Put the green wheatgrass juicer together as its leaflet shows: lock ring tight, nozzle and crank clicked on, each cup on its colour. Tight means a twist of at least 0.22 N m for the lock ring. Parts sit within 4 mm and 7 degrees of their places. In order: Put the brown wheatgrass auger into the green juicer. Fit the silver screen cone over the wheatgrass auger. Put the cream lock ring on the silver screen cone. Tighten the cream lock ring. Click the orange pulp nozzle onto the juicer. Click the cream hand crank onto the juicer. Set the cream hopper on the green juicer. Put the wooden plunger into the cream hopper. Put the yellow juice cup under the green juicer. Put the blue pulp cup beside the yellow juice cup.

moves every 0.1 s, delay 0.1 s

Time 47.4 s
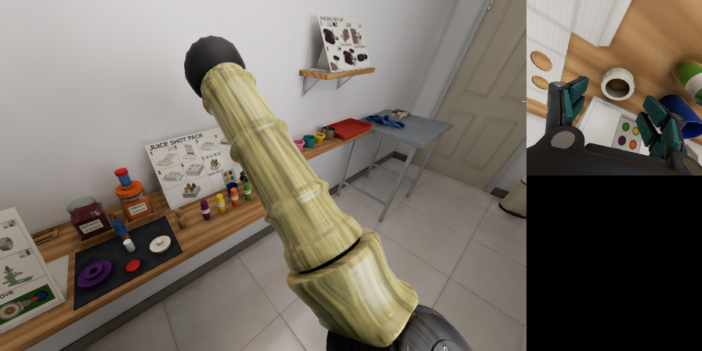C534 R484638462473594522438501422088e477506360 E461534

R497509501500500500500e500507505
R498505500e500504502
Re500502501
hold
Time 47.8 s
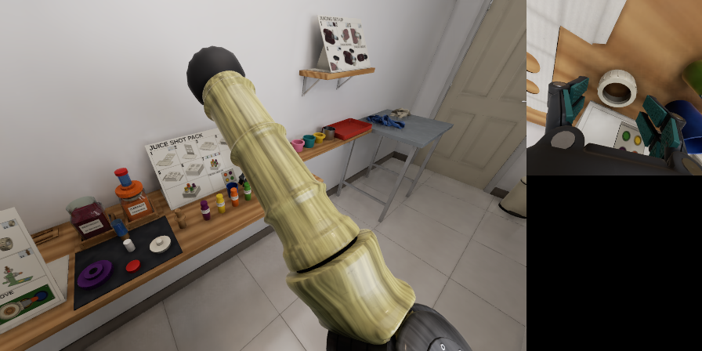C534 R482643463473594522438501422088e476510362 E461534

R500499500500500500460
R500499500500500500460
R500499499500500500460
R500499499500500500460
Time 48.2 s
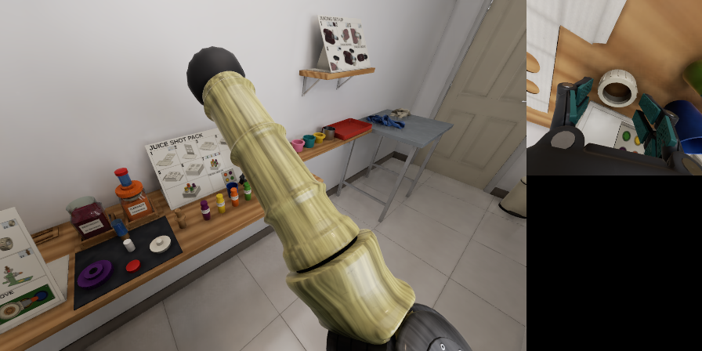C534 R482643463473594522438501422066e476510362 E461534

R500500500500500500460
R500500500500500500490
R500499499500500500490
R500499499500500500490
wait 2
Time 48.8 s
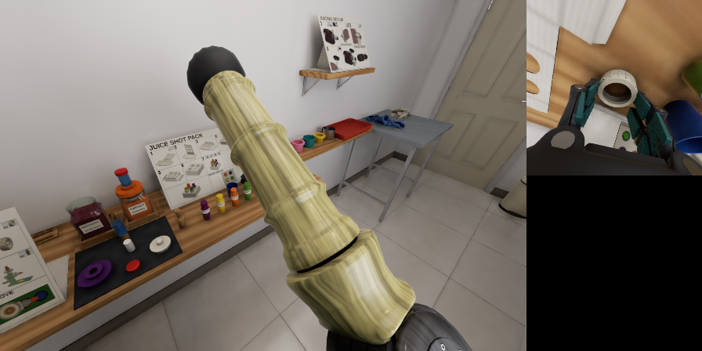C534 R482643463473594522438500422058e477510362 E461534

R500500500
hold
hold
R499499500500500500516
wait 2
R500500499
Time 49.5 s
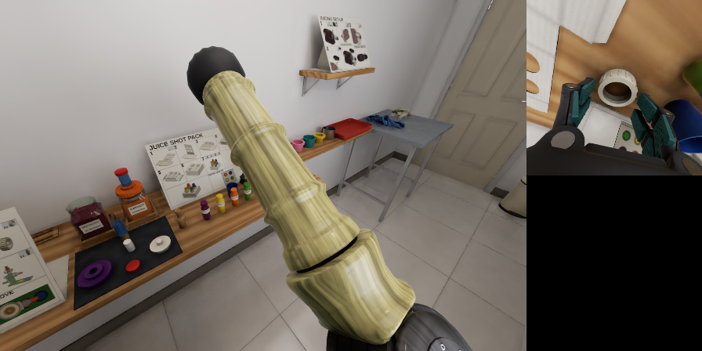C534 R482643463473594522438500422075e476510362 E461534

hold
R500499499501500501500
R501499499503500503500
R501499499505500506500
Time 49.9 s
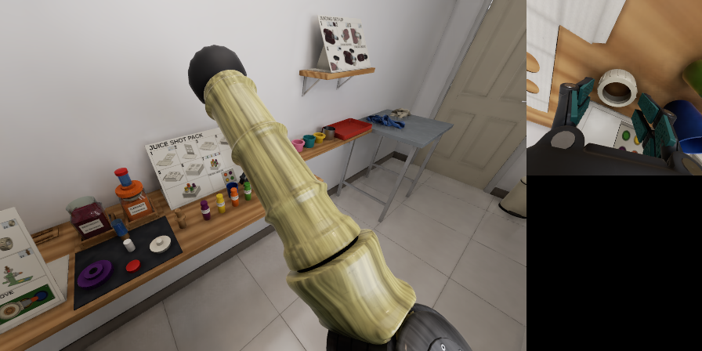C534 R482643463472593523438501422074e477509362 E461534

R502498499506500508500e531484508
R503497499508500511500
R502498498510500513500e556483514
R503499497510500513500
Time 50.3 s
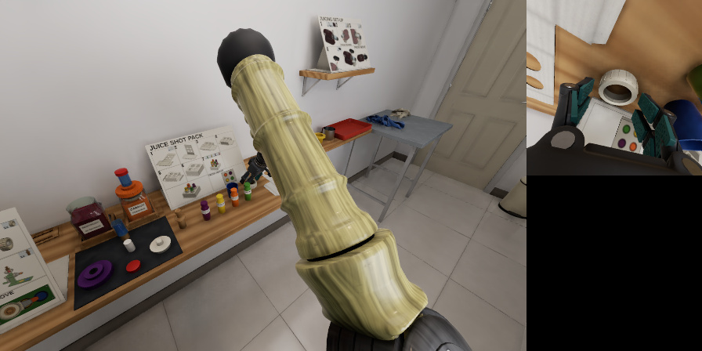C534 R483643463460585533438501422074e492503366 E461534

R502499497510500513500
R502498498510500512500
R502499498508500511500
R501499498506499508500
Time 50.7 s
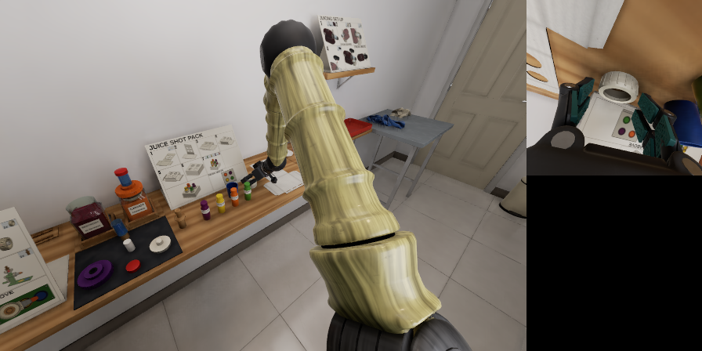C534 R484642462445571545437501422074e512499371 E461534

R501499499505500505500
R500499500503500503500
hold
hold
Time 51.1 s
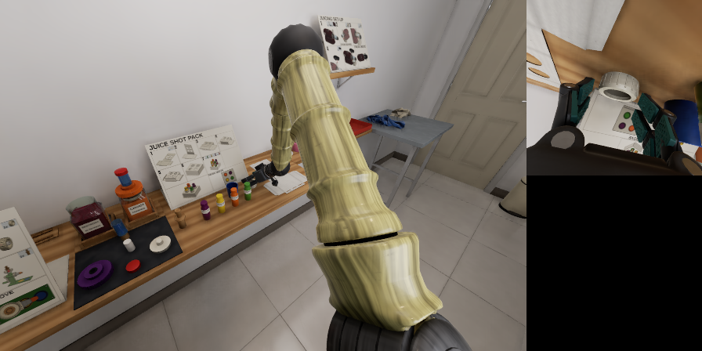C534 R485642462441564549437501422074e517501373 E461534

R500499499500500500460
R500499499500500500460
R500499499500500500460
R500500499500500500460
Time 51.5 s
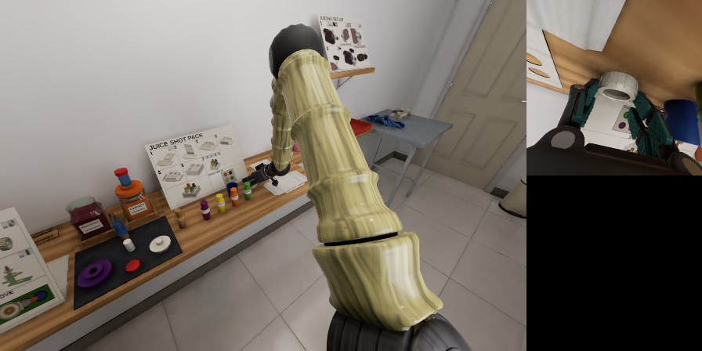C534 R485642462440564549437501422058e517501373 E461534

R500500500500500500490
R500500500500500500490
R499500500500500500490
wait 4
R500496499
R500490499
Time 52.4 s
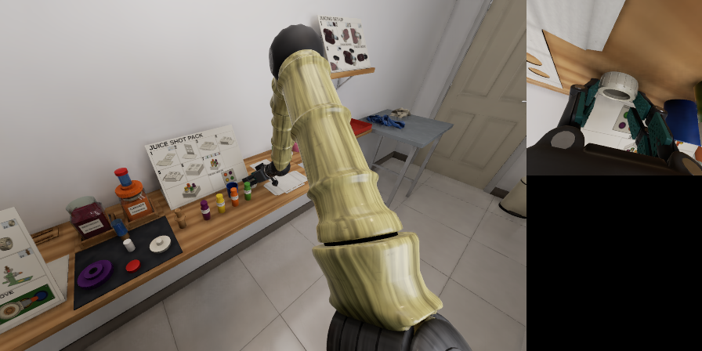C534 R485642462440564549437501422058e517501373 E461534

R499481499
R499473497
R497466493
R495461488
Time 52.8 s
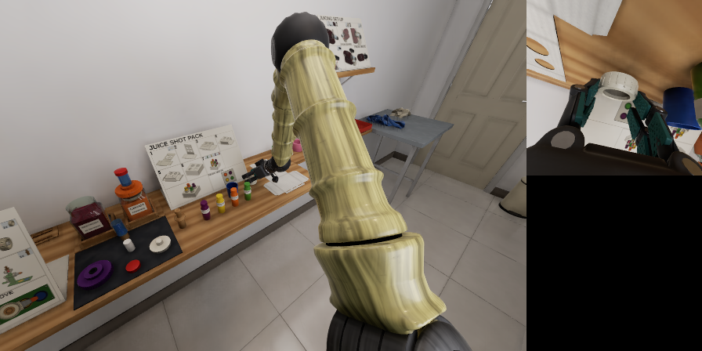C534 R485634461440564549437501422058e519495369 E461534

R494457483
R493454480
R492453479
R492453479
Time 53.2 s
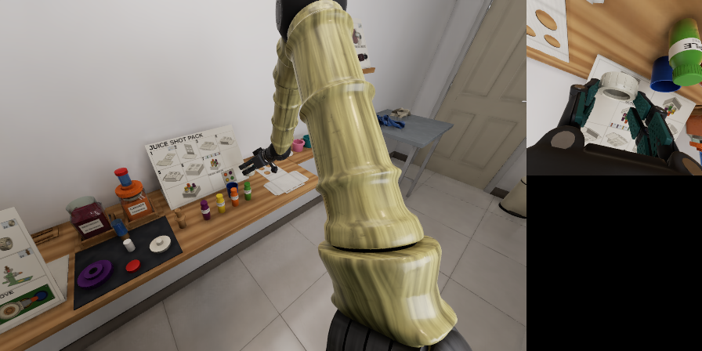C534 R482616454440564549437501422058e520481357 E461534

R491454478
R491455478
R491455476
R491456475
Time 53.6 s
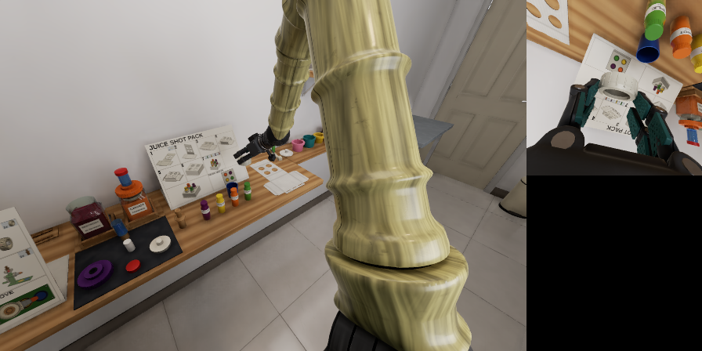C534 R479595445441564549437501422058e521466340 E461534

R490457474
R489457473
R489458472e497479454
R489460471e494482453
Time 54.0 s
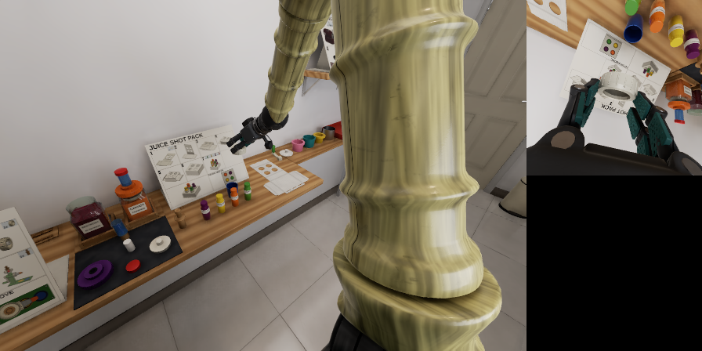C534 R475576433440564549437501422058e523455320 E461534

R489463473e494485455
R491468476e483490458
R494478483e476495467
R495488489e479499480
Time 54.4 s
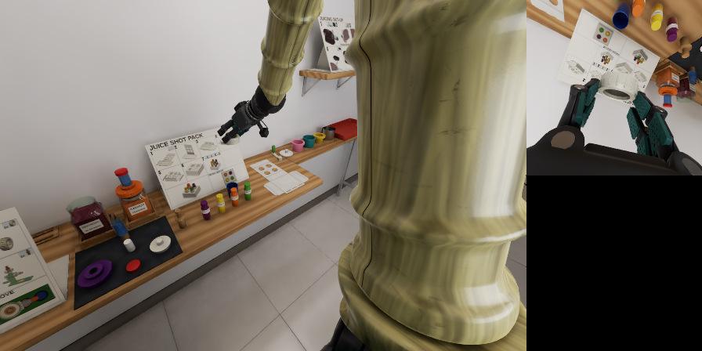C534 R471560422440564549437501422058e518449300 E461534

R497495496e489500491
R500498500e497500498
Re500501500
hold
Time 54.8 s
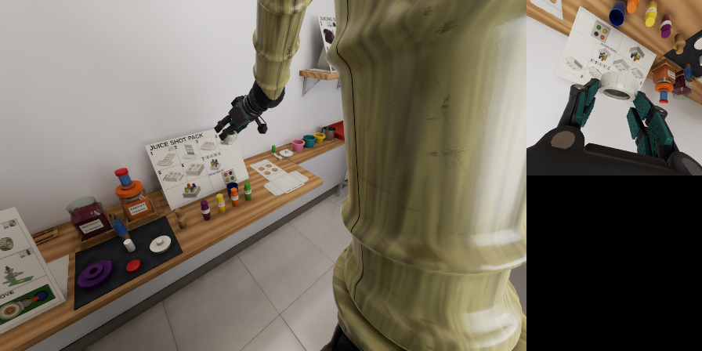C534 R470557419440564548437501422058e513448294 E461534

hold
B502500504
B505500511
B509500519
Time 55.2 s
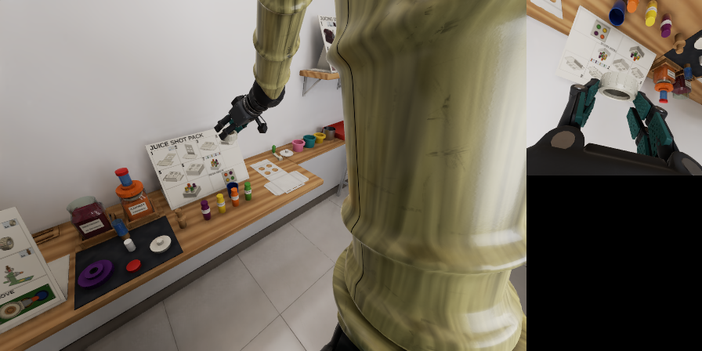C534 R470556419440564548438501422058e512448295 E461534

R498501500500500500500 B513500527
R497501500 B517501534
R497500500 B520501542
B524501547
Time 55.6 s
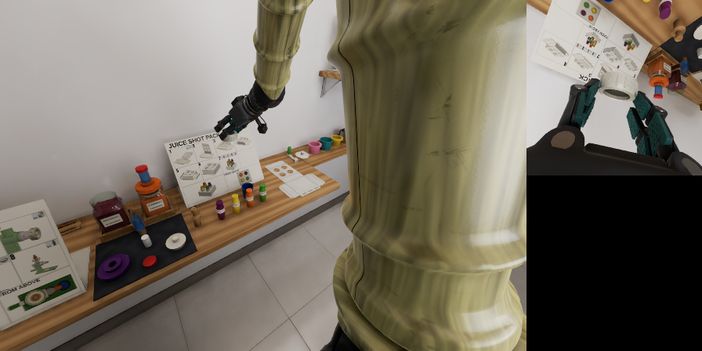C534 R470556419440564548438500422058e513448295 E461534

B527501553
B529502560
R499500499 B532502566
B534502569
